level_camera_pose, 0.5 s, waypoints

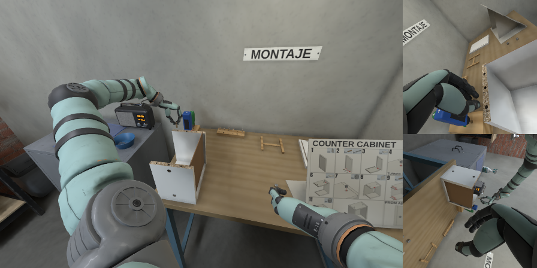R 179 306 198, 44 57 69, -84 -1 54, 30, tips 12 17 105, 17 60 105, 3 60 106. L -132 343 633, 10 100 -2, -95 8 -30, 1, tips 13 -32 104, 20 -46 105, 5 -45 105. Base. Head 53 31. Camera 591, -2 55 84, 100 4 0
R545576299544557569416499554030t500500500i500500500m500500500 L467586408510600498405508470001t500500500i500500500m500500500 B500500500 E500500

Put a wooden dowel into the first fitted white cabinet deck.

R545576300544557569416500554030 L467589408510599497405509470000t500498499i500502500m500501499
